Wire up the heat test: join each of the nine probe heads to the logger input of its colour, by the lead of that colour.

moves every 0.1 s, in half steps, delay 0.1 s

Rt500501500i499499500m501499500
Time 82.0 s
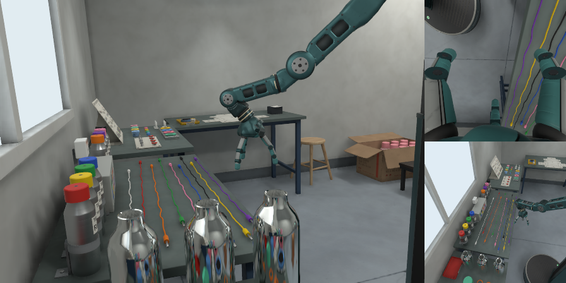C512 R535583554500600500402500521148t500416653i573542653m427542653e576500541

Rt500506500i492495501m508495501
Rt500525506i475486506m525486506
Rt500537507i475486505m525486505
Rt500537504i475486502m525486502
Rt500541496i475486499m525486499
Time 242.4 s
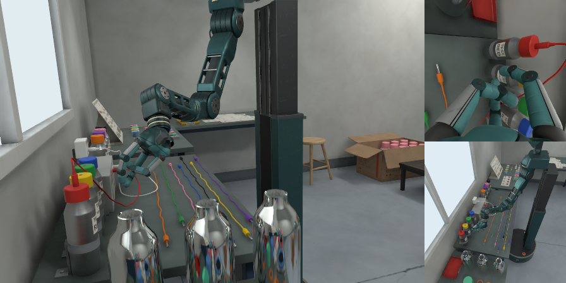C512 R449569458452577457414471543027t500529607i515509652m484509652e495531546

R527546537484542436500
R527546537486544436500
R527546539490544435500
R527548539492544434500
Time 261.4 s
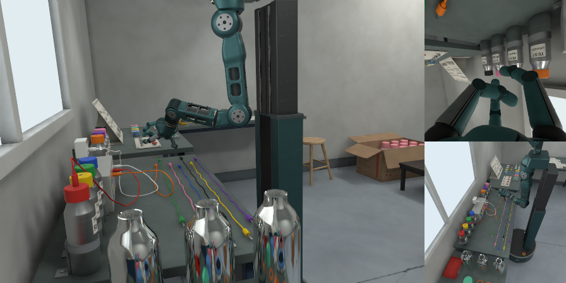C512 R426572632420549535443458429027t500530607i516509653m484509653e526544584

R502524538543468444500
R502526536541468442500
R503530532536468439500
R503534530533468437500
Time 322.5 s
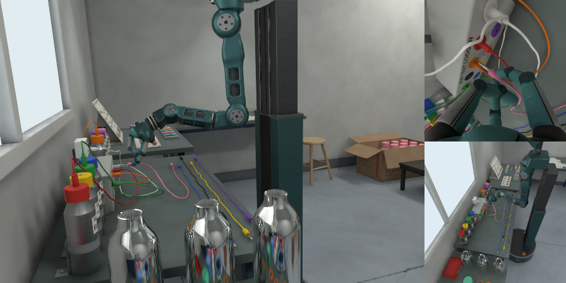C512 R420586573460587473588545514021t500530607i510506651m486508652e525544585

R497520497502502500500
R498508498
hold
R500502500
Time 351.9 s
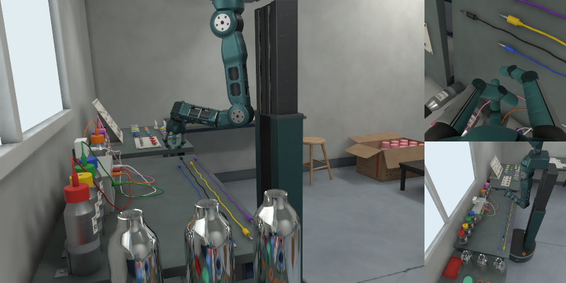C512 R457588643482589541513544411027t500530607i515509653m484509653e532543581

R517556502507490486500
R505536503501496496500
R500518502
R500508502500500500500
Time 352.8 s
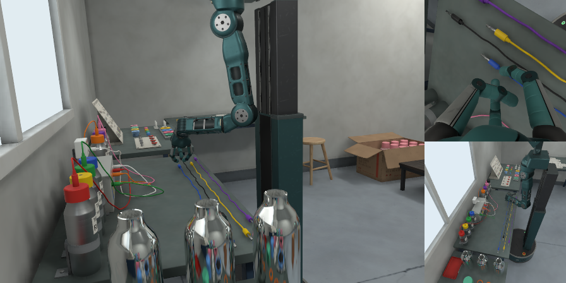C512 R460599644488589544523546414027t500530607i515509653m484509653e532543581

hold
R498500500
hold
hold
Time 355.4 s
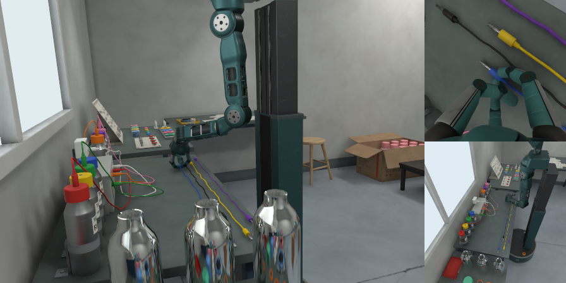C512 R458609649488589544525545414021t500530606i512507651m488507651e526544582

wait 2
R500480498
R499456496498500502500
R495430485495500507500
R490414472491498514500
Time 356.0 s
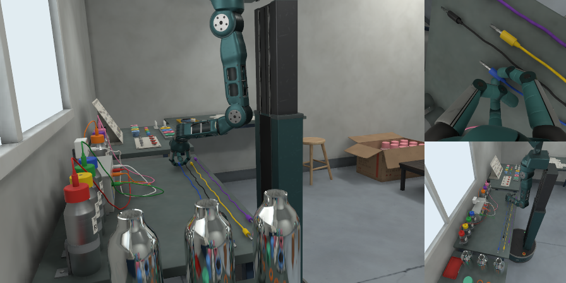C512 R458603649487589543524545414021t500530606i512507651m488507651e529544581

R481404451484492522500
R473398434479488527500
R469398423477484527500
R466400419478480523500
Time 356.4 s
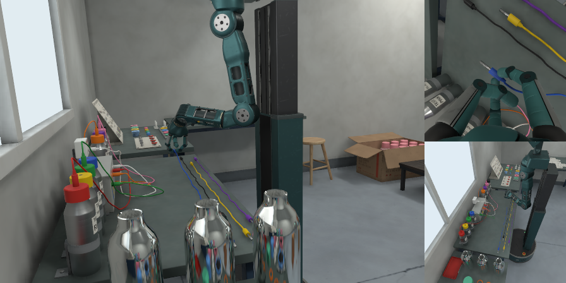C512 R453582637469590531523539411021t500530606i512507651m488507651e536542579

R465406416483472516500
R464412410488466511500
R466426399493458506500
R465442389498450500500
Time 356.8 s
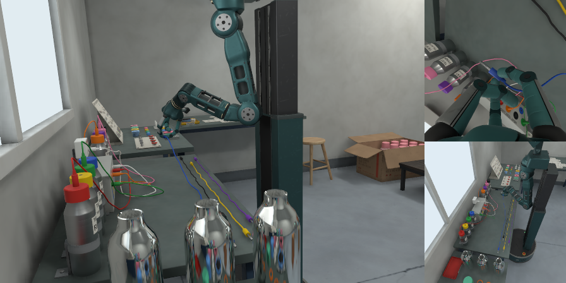C512 R445562618454588513538533413021t500530606i512507651m488507651e537542582

R467462378504442499500
R470482373506438501500
R476496370507438505500
R481506367507438505500
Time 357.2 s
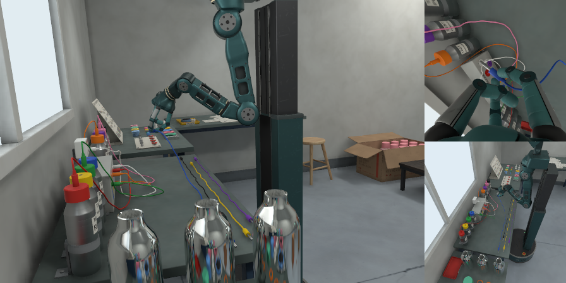C512 R438555592453588497570535438021t500530606i512507651m488507651e535543587

R487518366507440505500
R490528369508442507500
R489546375511444506500
R486564382518446506500
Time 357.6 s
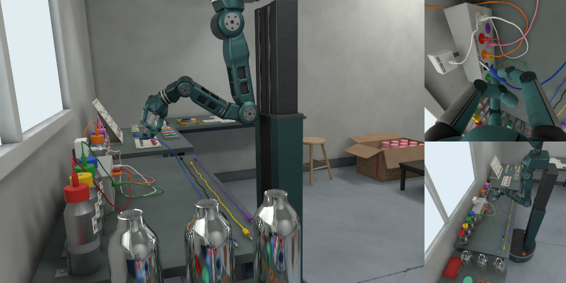C512 R435559564454587482588541475021t500530606i512507651m488507651e532543591

R480582398526452507500
R476594417532460507500
R475592444528470506500
R480582465517480504500
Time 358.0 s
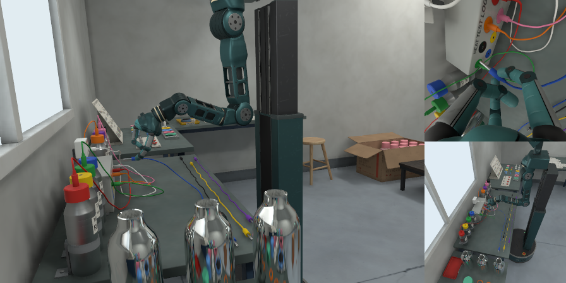C512 R431574546456589485589545509021t500530606i512507651m488507651e527544590

R486560483509490502500
R492540492504496501500
R497520497
R500508500
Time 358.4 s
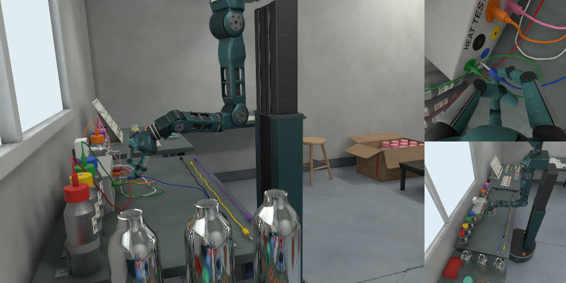C512 R428587541456589489586545521021t500530606i512507651m488507651e523544588

R500502500
hold
hold
hold
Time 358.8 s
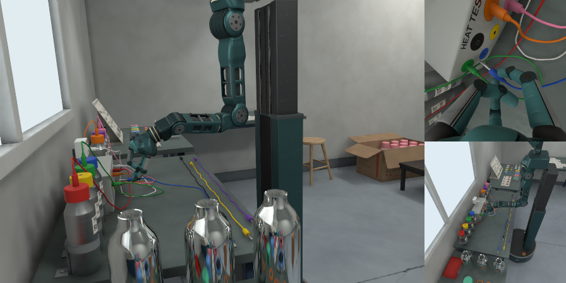C512 R427588541456589489586545522021t500530606i512507651m488507651e523544588

hold
R498520500500498500500
R496538499
R492548500
R489544498500498500500
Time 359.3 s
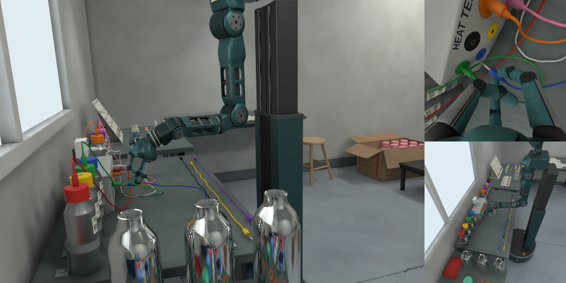C512 R427595541456589489586545522021t500530606i512507651m488507651e522544587

R487536497
R487524497
R487512497
R485502495
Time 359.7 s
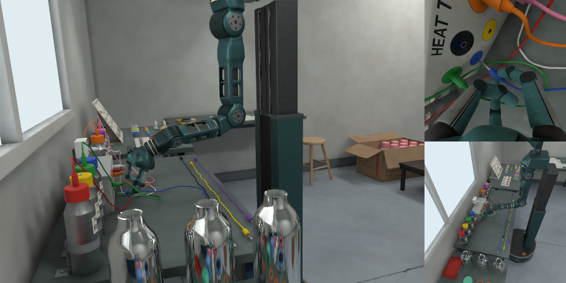C512 R424600540456589488586545523021t500530606i512507651m488507651e519544586

R485498495
R487500497
R489500496
R489500498
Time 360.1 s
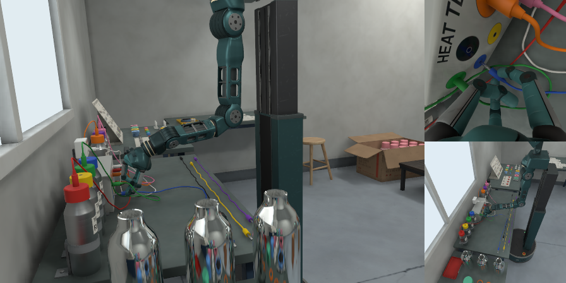C512 R421600539456589488586545523021t500530606i512507651m488507651e517544584

R494500499
hold
hold
R496500499
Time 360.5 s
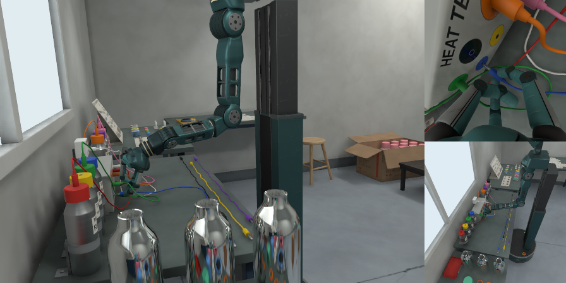C512 R420600539456589488586545523021t500530606i512507651m488507651e516544584

R491498498
R487498497
R485498497
R485498495
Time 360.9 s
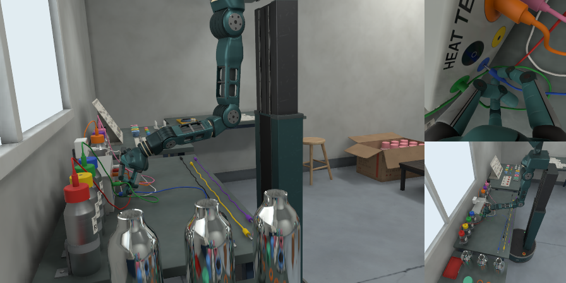C512 R419600539457589488586545523022t500530606i512507651m488507651e515544583

R482496494
hold
hold
hold
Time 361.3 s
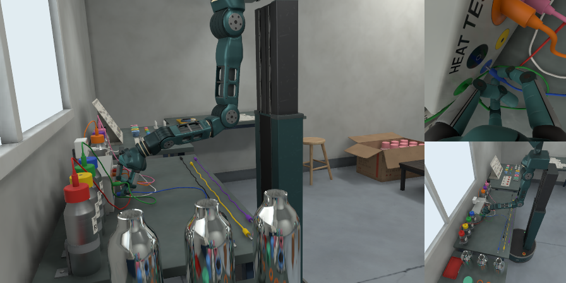C512 R417600538457589488586545523021t500530606i512507651m488507651e513544582

hold
Rt500500499i504502500m497502500
Ri507504500m493504500
Ri509505499m491505499
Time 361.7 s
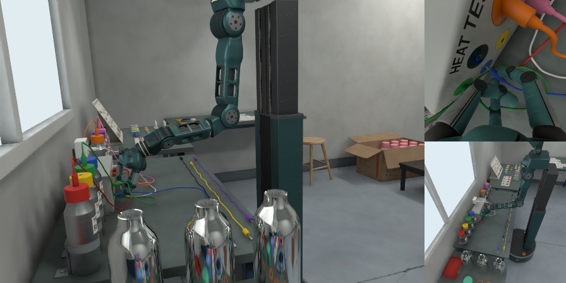C512 R417600538456589488586545523025t500530605i514508651m485508651e513544582

Rt500500501i506504500m494504500
Ri500500501m500500501
Ri497498501m503498501
Ri496498501m504498501
